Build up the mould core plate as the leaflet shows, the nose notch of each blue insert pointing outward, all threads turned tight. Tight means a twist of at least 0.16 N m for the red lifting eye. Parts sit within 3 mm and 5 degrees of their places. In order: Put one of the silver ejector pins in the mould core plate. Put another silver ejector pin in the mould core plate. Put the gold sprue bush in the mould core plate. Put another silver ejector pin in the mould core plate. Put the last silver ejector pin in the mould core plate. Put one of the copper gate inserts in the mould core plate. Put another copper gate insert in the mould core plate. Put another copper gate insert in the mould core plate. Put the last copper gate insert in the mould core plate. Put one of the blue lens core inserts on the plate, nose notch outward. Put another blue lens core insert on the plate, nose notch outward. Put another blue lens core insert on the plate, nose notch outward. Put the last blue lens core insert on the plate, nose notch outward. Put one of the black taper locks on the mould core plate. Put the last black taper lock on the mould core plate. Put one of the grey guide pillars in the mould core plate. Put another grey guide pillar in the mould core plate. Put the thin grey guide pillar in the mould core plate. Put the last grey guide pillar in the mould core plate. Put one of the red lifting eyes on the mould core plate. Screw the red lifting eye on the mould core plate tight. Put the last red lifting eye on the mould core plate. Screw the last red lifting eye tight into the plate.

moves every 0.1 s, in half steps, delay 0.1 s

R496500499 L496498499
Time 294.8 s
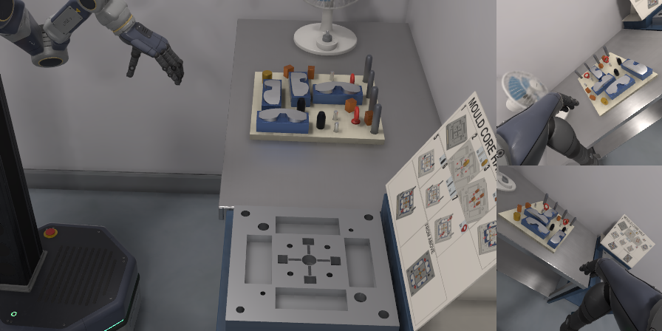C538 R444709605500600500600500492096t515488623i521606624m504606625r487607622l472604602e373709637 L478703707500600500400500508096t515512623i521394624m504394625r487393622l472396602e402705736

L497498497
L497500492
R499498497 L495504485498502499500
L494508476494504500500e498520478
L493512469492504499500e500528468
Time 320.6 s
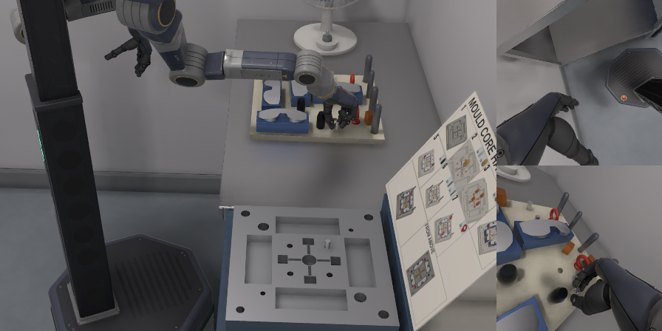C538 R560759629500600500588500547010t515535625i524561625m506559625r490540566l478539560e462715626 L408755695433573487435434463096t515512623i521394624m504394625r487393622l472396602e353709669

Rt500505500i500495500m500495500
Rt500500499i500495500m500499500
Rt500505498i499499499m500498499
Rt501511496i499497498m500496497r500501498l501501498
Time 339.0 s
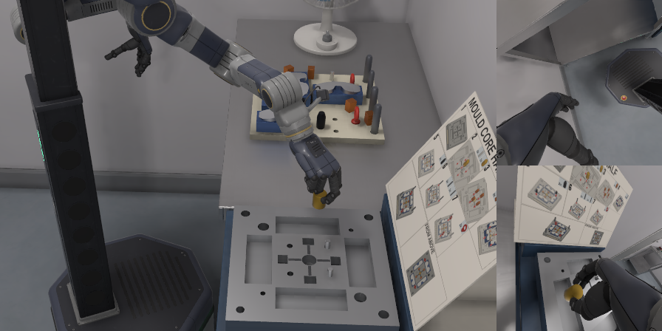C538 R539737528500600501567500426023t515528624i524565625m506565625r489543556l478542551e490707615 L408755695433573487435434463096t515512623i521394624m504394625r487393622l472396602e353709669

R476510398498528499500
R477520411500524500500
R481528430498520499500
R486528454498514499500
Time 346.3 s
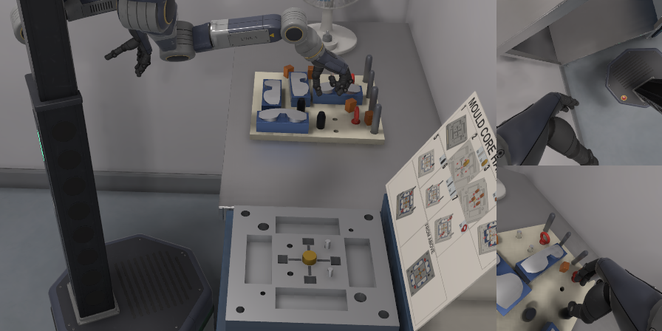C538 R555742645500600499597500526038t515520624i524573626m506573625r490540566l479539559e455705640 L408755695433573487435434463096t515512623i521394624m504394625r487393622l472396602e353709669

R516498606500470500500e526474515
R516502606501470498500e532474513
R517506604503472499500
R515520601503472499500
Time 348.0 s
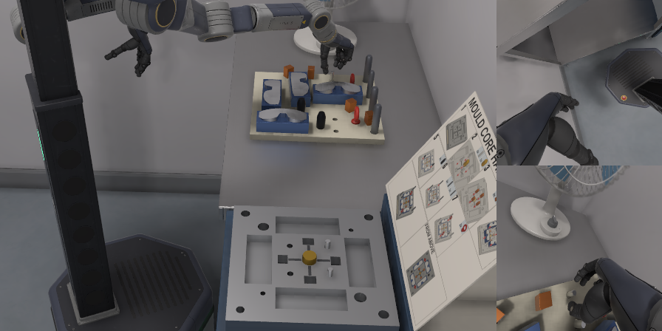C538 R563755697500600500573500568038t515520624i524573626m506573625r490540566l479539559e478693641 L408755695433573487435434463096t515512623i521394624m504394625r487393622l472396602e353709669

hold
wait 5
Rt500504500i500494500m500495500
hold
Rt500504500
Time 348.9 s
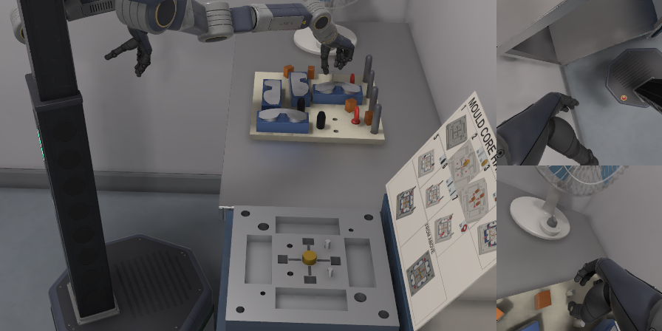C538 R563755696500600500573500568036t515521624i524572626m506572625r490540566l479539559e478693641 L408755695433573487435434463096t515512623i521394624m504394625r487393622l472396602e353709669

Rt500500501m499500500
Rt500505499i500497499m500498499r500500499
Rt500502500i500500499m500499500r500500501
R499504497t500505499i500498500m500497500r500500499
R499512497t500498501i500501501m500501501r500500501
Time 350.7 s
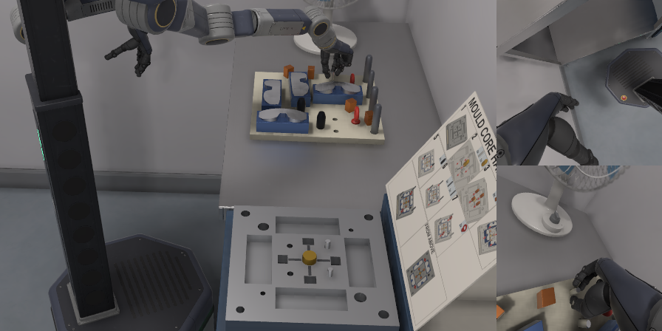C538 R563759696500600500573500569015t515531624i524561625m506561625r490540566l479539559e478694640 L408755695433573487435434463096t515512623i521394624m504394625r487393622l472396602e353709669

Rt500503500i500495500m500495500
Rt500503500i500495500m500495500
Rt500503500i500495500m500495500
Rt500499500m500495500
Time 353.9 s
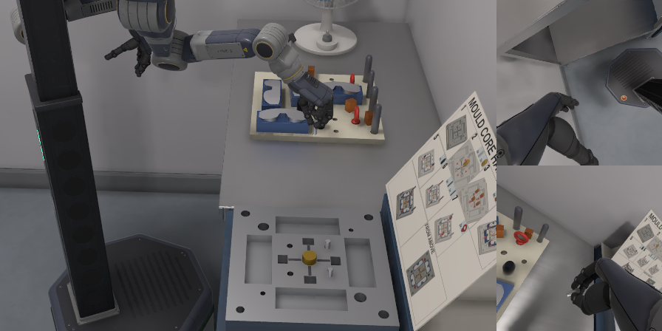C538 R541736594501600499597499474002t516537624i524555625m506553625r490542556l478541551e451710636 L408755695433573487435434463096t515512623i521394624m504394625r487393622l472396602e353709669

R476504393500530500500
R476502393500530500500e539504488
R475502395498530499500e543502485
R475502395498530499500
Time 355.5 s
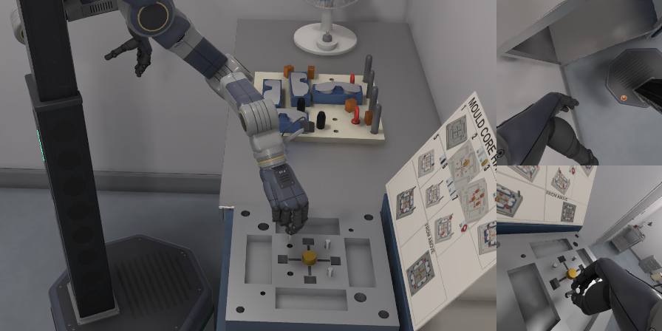C538 R523745512501600498548497412002t515537624i524554625m506553625r490543556l478541551e488713608 L408755695433573487435434463096t515512623i521394624m504394625r487393622l472396602e353709669

R498500499500502500500
hold
hold
hold
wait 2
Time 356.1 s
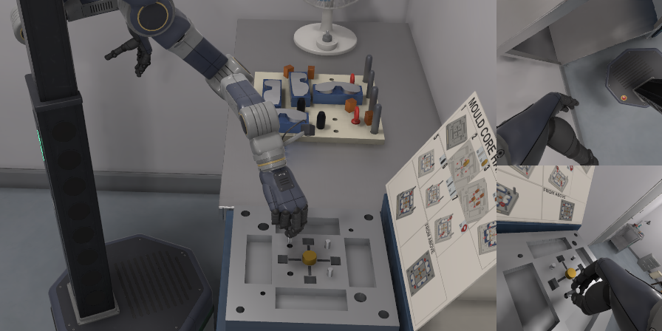C538 R523745512501600497547497412002t515537624i524554625m506553625r490543556l478541551e488713607 L408755695433573487435434463096t515512623i521394624m504394625r487393622l472396602e353709669

Rt501512496m500495497
R497498501
R497498503
hold
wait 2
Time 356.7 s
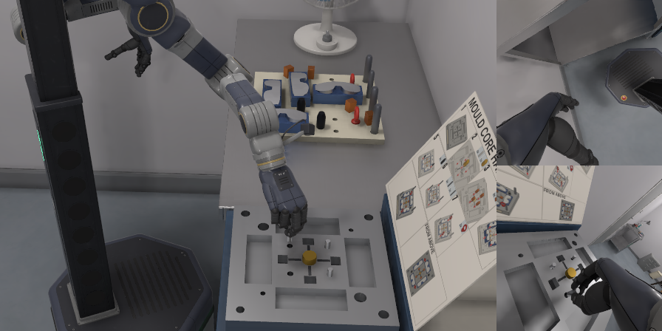C538 R523745512501600497547497412002t515537624i524555625m506553625r490543556l478541551e488713607 L408755695433573487435434463096t515512623i521394624m504394625r487393622l472396602e353709669

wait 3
R498500499
R498504499502500501500
R499506497503500503500
R501506498
R501508498502500501500
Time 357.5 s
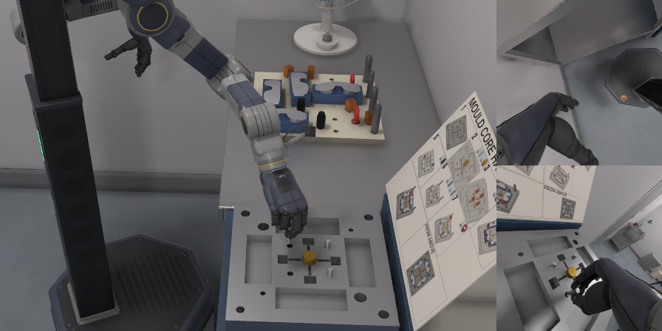C538 R523746512500600499547499412002t515537624i524555626m506553625r490543556l478541551e489713607 L408755695433573487435434463096t515512623i521394624m504394625r487393622l472396602e353709669

R498508499502500501500
R498504499
R497504501
R497504501
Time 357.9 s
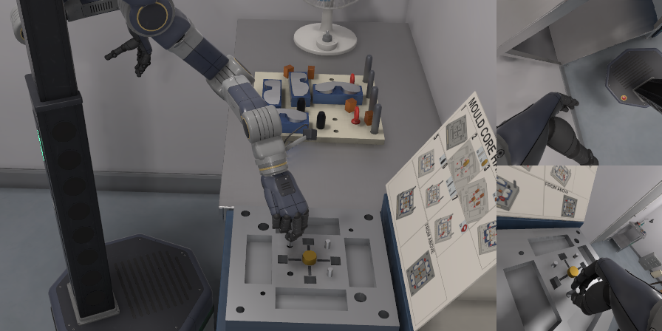C538 R523748512499600500547500412002t515537624i524555626m506553625r490543556l478541551e489713606 L408755695433573487435434463096t515512623i521394624m504394625r487393622l472396602e353709669

R498504499
R498506499
R497508501
R497510501
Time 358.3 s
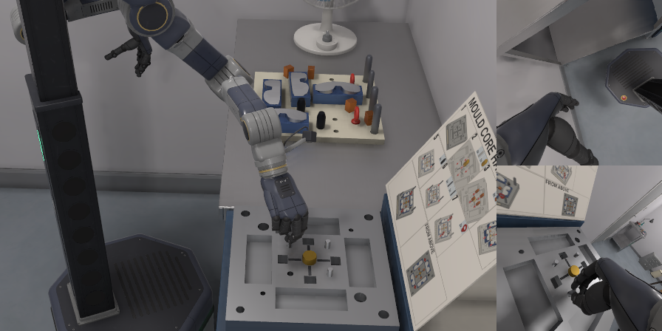C538 R523749512499600500547500412002t515537624i524555626m506553625r490543556l478541551e488713606 L408755695433573487435434463096t515512623i521394624m504394625r487393622l472396602e353709669

R498510499e501498503
R498510499t501510497m500497499
R497508501
R497508501
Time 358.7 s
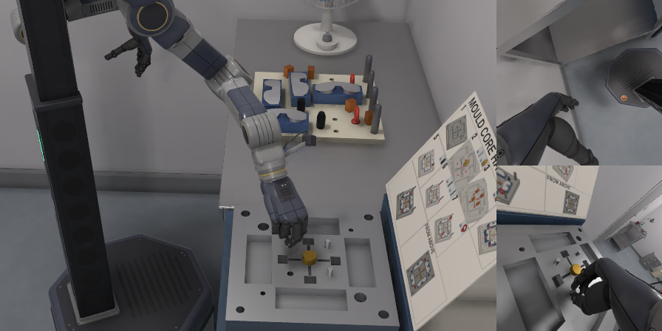C538 R523752512499600500547500412002t515537624i524555626m506553625r490543556l478541551e488713607 L408755695433573487435434463096t515512623i521394624m504394625r487393622l472396602e353709669

R498508499m500496498
R500508500
hold
hold
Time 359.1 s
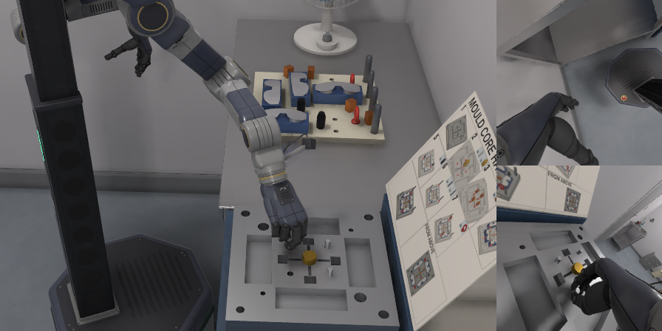C538 R523754512499600500547500412002t515537624i524554625m506553625r490543556l478541551e487714607 L408755695433573487435434463096t515512623i521394624m504394625r487393622l472396602e353709669

R497500501t501509497i498493497
Rt500503499i499498499m500499499
Rt500499500i500501500m500501500
R500496500t500498500i500502500m500502500
R500484500t500497500i500503500m500504500
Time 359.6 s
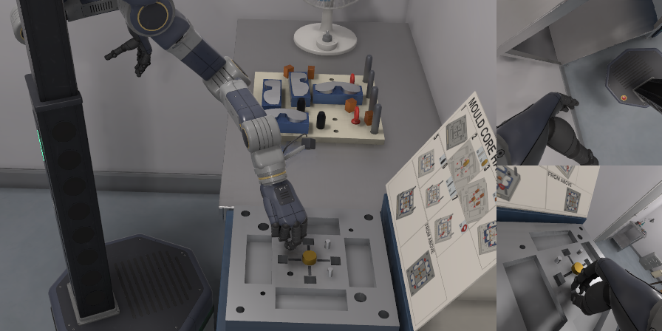C538 R523754512499600500547500412004t515536624i524556626m506554625r490543556l478541551e487714607 L408755695433573487435434463096t515512623i521394624m504394625r487393622l472396602e353709669

R499468504500498500500t500496500i500504500m500505500
R501456520500494500500t500491500i500510500m500512500r500499502l500500503
R507452537500490500500t500494500m500510500r500498506l500499503
R514460566500484500500i499506500r500499504l501498506
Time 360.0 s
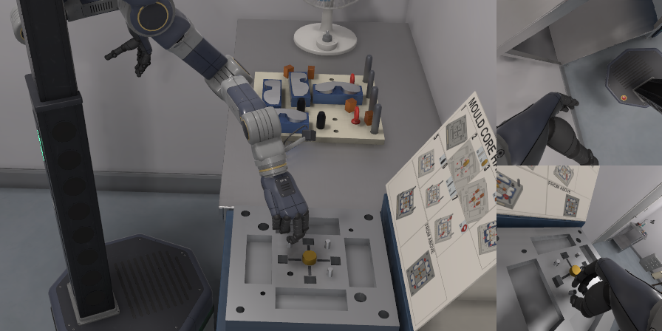C538 R524748513499600500549500413015t515531624i524561626m506560625r490543557l478541551e488713608 L408755695433573487435434463096t515512623i521394624m504394625r487393622l472396602e353709669

R518474589500476500500m500502500l500499503e463500554
R521486599500474500500r500498503
R522490601502474501500r500498504l500500502
R522494601502472501500
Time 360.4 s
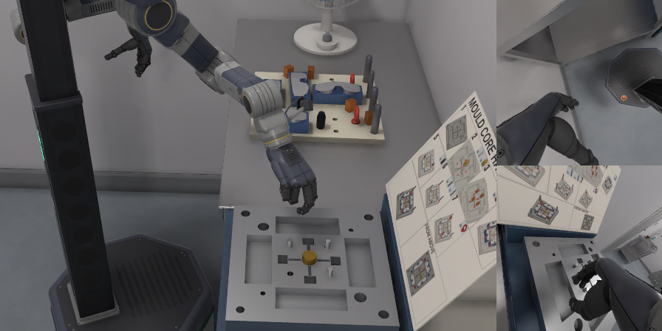C538 R528742532500600499562499422025t515527624i524567626m506567625r490541561l478540556e480713618 L408755695433573487435434463096t515512623i521394624m504394625r487393622l472396602e353709669

R522498601502472501500r500500502
R522500601502472501500r500501501l500500502e442494541
R522500601500472500500r500501501e448490537
R522500601500472500500l501500501
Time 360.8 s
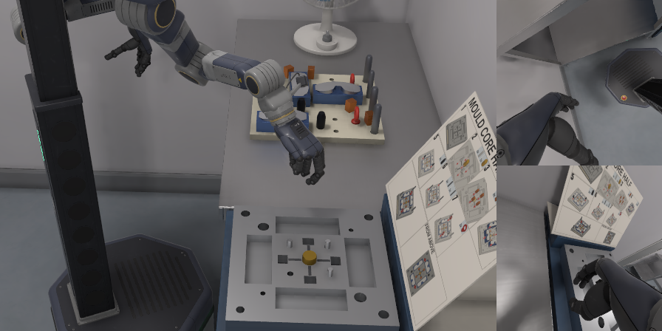C538 R533741555499600499577500436025t515527624i524567626m506567625r490540565l478540558e467713628 L408755695433573487435434463096t515512623i521394624m504394625r487393622l472396602e353709669

R522500601502474501500r500500501
R524500602502474501500
R524500602502472501500
R522500601502472501500
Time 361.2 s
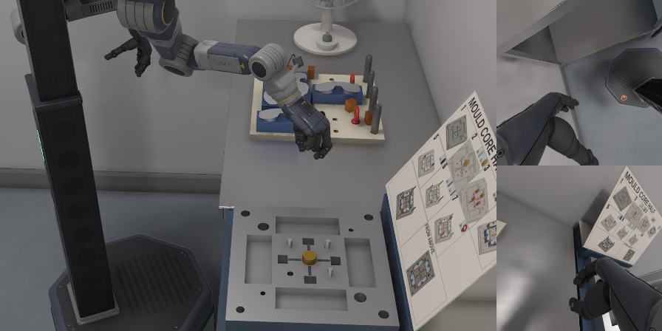C538 R538741578499600499589500454025t515527624i524567626m506567625r490540566l479540559e456711634 L408755695433573487435434463096t515512623i521394624m504394625r487393622l472396602e353709669

R522500601502472501500e474488516
R522498601501472498500e479486515
R522500600501472498500
R522500600502474501500
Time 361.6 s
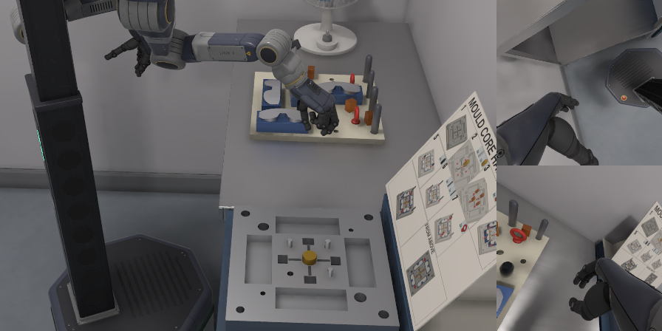C538 R543741601500600499597500474025t515527624i524567626m506567625r490540566l479540559e450709637 L408755695433573487435434463096t515512623i521394624m504394625r487393622l472396602e353709669

R522500600502474501500
R522500601501472498500
R524500602501472498500e504486512
R522498600501472498500e510480517
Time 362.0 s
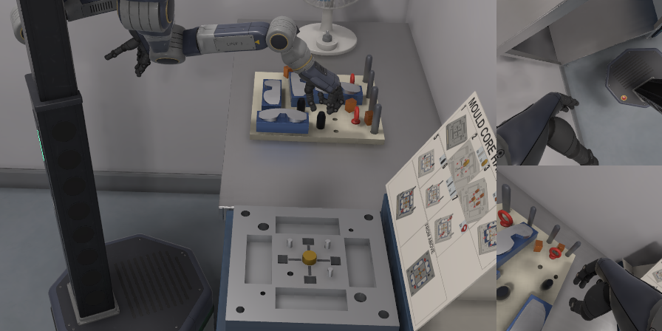C538 R548741624500600499600500495025t515527624i524567626m506567625r490540566l479540559e449707639 L408755695433573487435434463096t515512623i521394624m504394625r487393622l472396602e353709669

R522498600503472499500
R522500600502474501500
R522500600500474500500
R522502600501472498500
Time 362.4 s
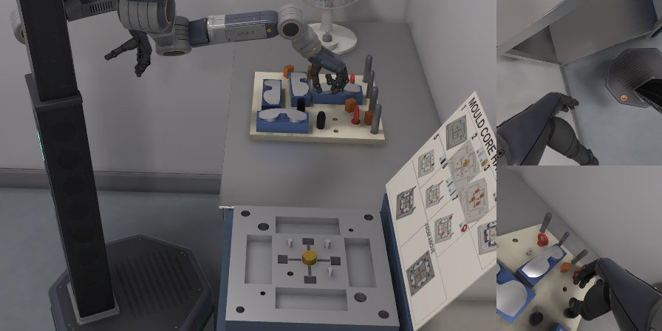C538 R554742647499600499599501516025t515527624i524567626m506567625r490540566l479540559e452703642 L408755695433573487435434463096t515512623i521394624m504394625r487393622l472396602e353709669

R522506600503472499500e530478512
R521510599503474499500e534474512
R520516594503476499500e538478507
R516530573503480499500e535488499
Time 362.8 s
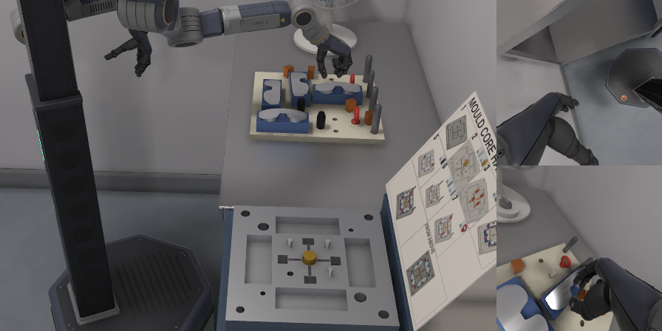C538 R559743670500600499593501536025t515527624i524567626m506567625r490540566l479540559e459698645 L408755695433573487435434463096t515512623i521394624m504394625r487393622l472396602e353709669

R510544549501486498500
R505544526501492498500
R501536509
R500518500
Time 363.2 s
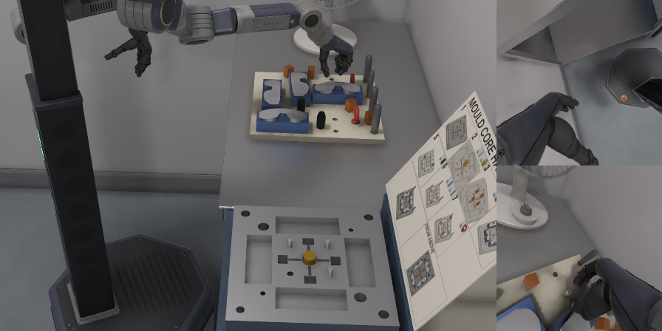C538 R561751682500600499588500547025t515527624i524567626m506567625r490540566l479540559e466697644 L408755695433573487435434463096t515512623i521394624m504394625r487393622l472396602e353709669

R499506497502500501500
hold
hold
R499498497
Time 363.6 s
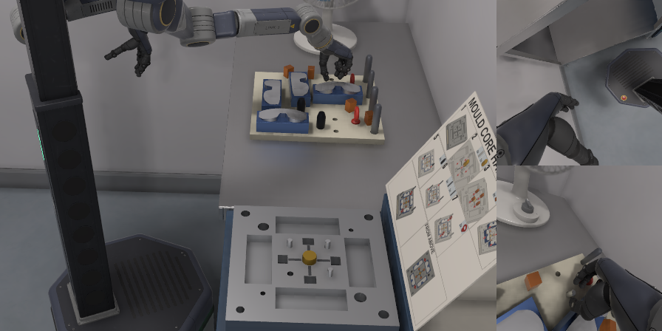C538 R562754683500600500588500547025t515527624i524567626m506567625r490540566l479540559e467697643 L408755695433573487435434463096t515512623i521394624m504394625r487393622l472396602e353709669

hold
R500498496
R500498494
hold
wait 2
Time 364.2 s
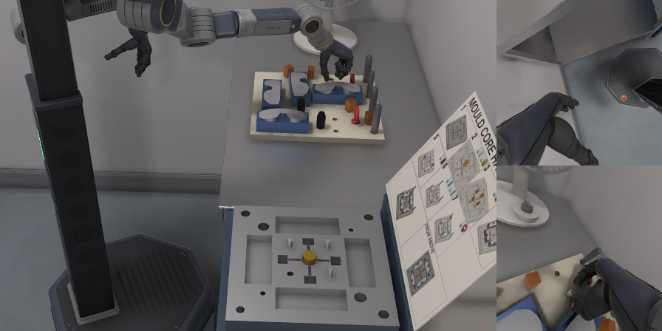C538 R562754682500600500588500547025t515527624i524567626m506567625r490540566l479540559e467697643 L408755695433573487435434463096t515512623i521394624m504394625r487393622l472396602e353709669

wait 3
R498504499
R498510499501500498500
R499516497
R499518497
R499516497
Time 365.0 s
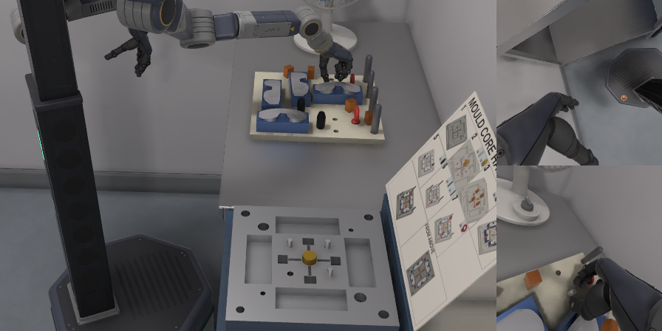C538 R562756682500600500588500547025t515527624i524567626m506567625r490540566l479540559e467698642 L408755695433573487435434463096t515512623i521394624m504394625r487393622l472396602e353709669

R499512497
R499506497
hold
hold
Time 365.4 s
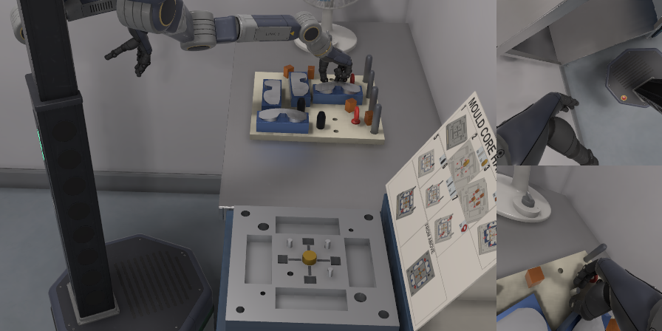C538 R562759682501600500588500547025t515527624i524567626m506567625r490540566l479540559e467699641 L408755695433573487435434463096t515512623i521394624m504394625r487393622l472396602e353709669

Rt500504500i500494500m500495500
hold
Ri500494500m500495500
Rt500503500i500494499m500495500
Rt500503500i500494500m500495500
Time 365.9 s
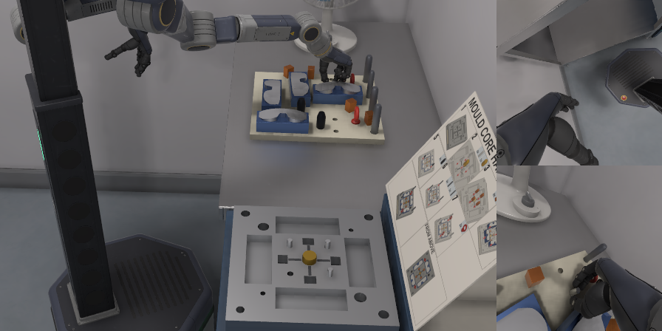C538 R562759682501600500588499547016t515531624i524561626m506562625r490540566l479540559e467699641 L408755695433573487435434463096t515512623i521394624m504394625r487393622l472396602e353709669

Ri500495500m500495500
Rt499503500i500495500m500495500
Rt499504500i500494500m500495500
Rm500495500
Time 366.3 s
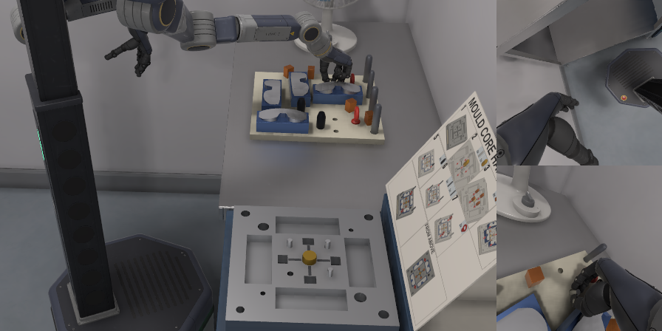C538 R562759682501600500588499547008t515533624i524555626m506557625r490540566l479540559e467699641 L408755695433573487435434463096t515512623i521394624m504394625r487393622l472396602e353709669

Rt501503499i499498499m500498499
Rt501509497i498497497m499496497r500500498l500500498
Rt502514495i498495497m499494496r500500497
R499490497l500500497
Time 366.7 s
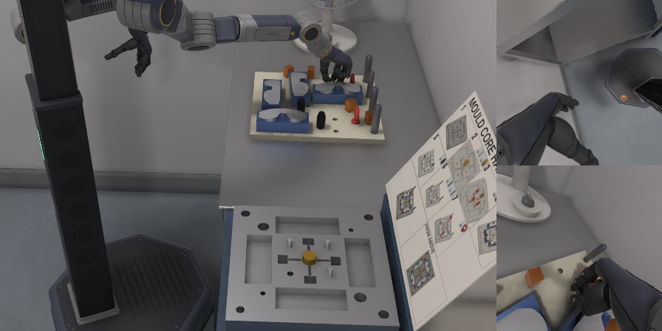C538 R562759682501600500588499547005t515534624i523553626m506555626r490540566l479540559e467699641 L408755695433573487435434463096t515512623i521394624m504394625r487393622l472396602e353709669

R499474497t501511496r500500497
R498456495t500510497i499494498r500500497l501501498
R496438490500502500500r500500497l501501498e489480517
R494424478500506500500r500500497l500501498e485478520
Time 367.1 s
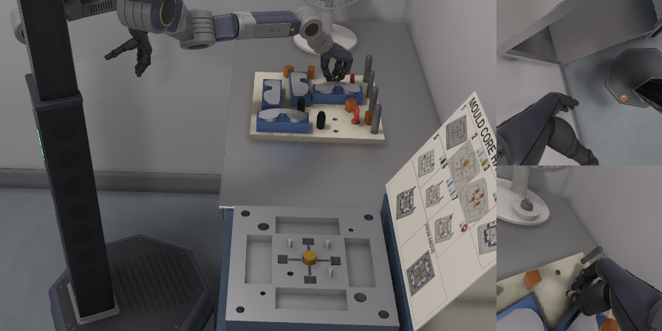C538 R562754682501600500588499547003t516536623i523553625m506555625r490540562l479540556e466698642 L408755695433573487435434463096t515512623i521394624m504394625r487393622l472396602e353709669

R492416462500510500500e482482519
R488428439500514500500t500511497i498494498m500493497r500501497l500500498e478492513
R483458413499520502500t500512496e473506502
R479480397499522502500m500492496l500501498e472518495
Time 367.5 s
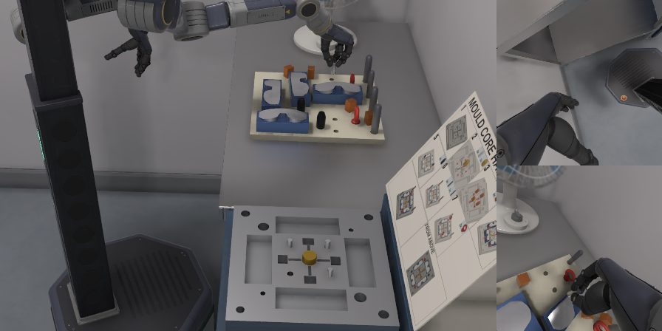C538 R560738674501600500591499541002t516536624i524552625m506555625r490540559l479541554e461695646 L408755695433573487435434463096t515512623i521394624m504394625r487393622l472396602e353709669

R479490392498524499500i499493497r499501498l500501498e473522491
R479494392498526499500e476520490
R476498393499526502500
R476500393499524502500i498495498r500502499
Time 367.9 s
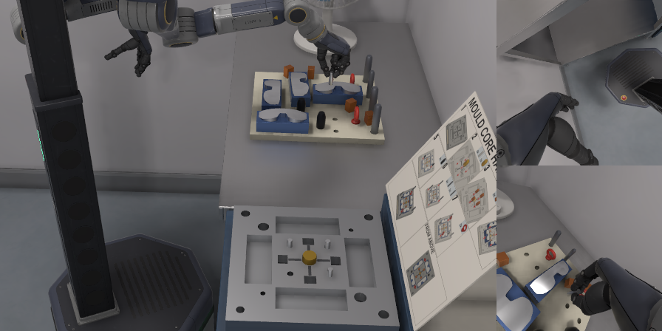C538 R556735651501600500597499523002t515536624i524551625m506555625r490541556l478542551e455699645 L408755695433573487435434463096t515512623i521394624m504394625r487393622l472396602e353709669

R479500392498524499500
R479500392498526499500e494514489
R478498394499526502500e499510491
R478498394499524502500e506512490
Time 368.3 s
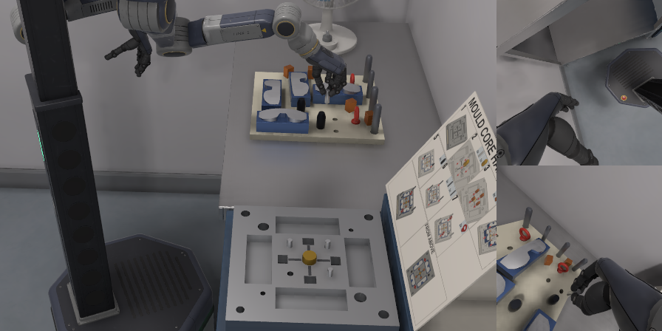C538 R551735628501600500600499504002t515536624i524551625m506555625r490543556l478542551e452704641 L408755695433573487435434463096t515512623i521394624m504394625r487393622l472396602e353709669

R476500393498524499500e509512489
R478500394498524499500
R478498394500526500500
R475498395500526500500
